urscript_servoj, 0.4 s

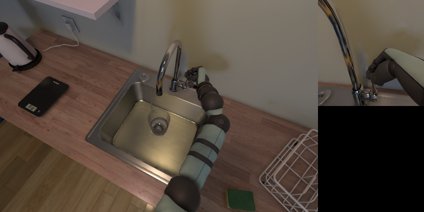R joints 7 41 59 -41 -29 56, 746 119 1050, 28 70 -65, 95 -13 27, 0, tips 16 42 123, 21 49 124, 5 50 123, -11 47 120, -28 49 110. Torso joints 424. Base. Head 26 61. Camera 258 30 1611, 43 21 -88, 44 -90 0
servoj([0.1295, 0.7136, 1.0295, -0.7218, -0.4985, 0.9778])
rq_move(255)
set_thumb([0.016, 0.042, 0.123])
set_index([0.021, 0.049, 0.124])
set_middle([0.005, 0.050, 0.123])
set_ring([-0.011, 0.047, 0.120])
set_little([-0.028, 0.049, 0.110])
set_torso([0.424])
set_base([0.000, 0.000, 0.0000])
set_head([0.4549, 1.0698])

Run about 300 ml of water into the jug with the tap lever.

servoj([0.1466, 0.7168, 1.0281, -0.7326, -0.4989, 0.9816])
set_thumb([0.016, 0.047, 0.121])
set_index([0.021, 0.047, 0.123])
set_middle([0.005, 0.049, 0.122])
set_little([-0.029, 0.049, 0.110])
set_base([0.000, 0.000, -0.0001])
